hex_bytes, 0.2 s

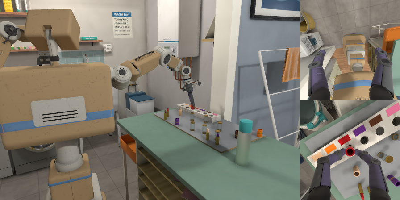R 280 421 1360, 25 97 0, -1 0 -100, 19, tips 0 -18 146, 0 17 146. L -610 216 1229, 0 100 0, 93 0 36, 126, tips 0 75 146, 0 -74 147. Base. Camera 501, -1 27 96, 100 2 0

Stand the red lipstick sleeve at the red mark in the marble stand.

7F27F7840800800800F86800800800800800800800800800800800800000800800800800800800800800800
